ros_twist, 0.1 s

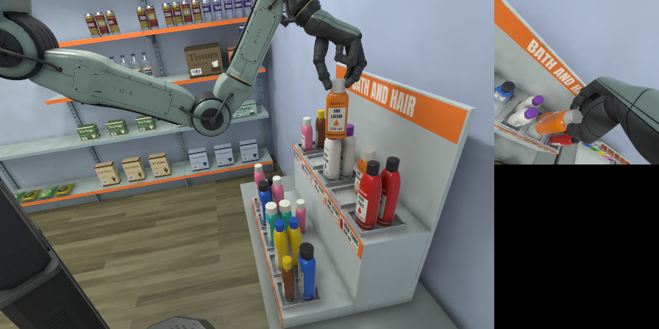R 607 -433 573, -18 -18 -97, 69 -73 1, 26, tips 19 32 148, 31 78 150, 8 77 150, -13 52 68. Base. Camera -33 -722 748, 60 62 -50, 66 -74 -12

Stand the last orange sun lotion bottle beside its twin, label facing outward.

twist: {linear: {x: -0.034, y: -0.041, z: -0.075}, angular: {x: 0.03, y: 0.03, z: -0.71}}
gripper: {position: 0.011}
thumb: {thumb_x: 0.000, thumb_y: 0.000, thumb_z: 0.000}
index: {index_x: 0.000, index_y: 0.000, index_z: 0.000}
middle: {middle_x: 0.000, middle_y: 0.000, middle_z: 0.000}
ring: {ring_x: 0.000, ring_y: 0.000, ring_z: 0.000}
cmd_vel: {linear: {x: 0.000, y: 0.000}, angular: {z: 0.00}}
